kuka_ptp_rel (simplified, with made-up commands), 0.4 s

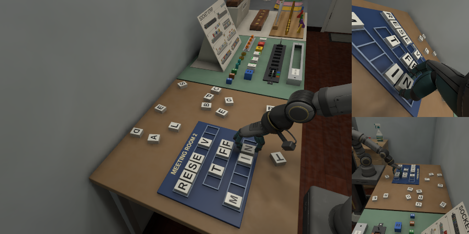R joints -24 -20 -43 140 -15 23 -12, 373 -103 36, -7 -10 -99, 100 1 -7, 34, tips 13 16 104, 18 63 105, 4 63 105. Torso joints 379. Base. Camera 360 379 556, 37 -67 -65, -90 -43 -6

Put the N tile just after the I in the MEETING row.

PTP_REL {A1 -4.20, A2 -2.25, A3 -6.77, A4 1.76, A5 3.66, A6 -3.52, A7 -4.79}
GRIP(19.3)
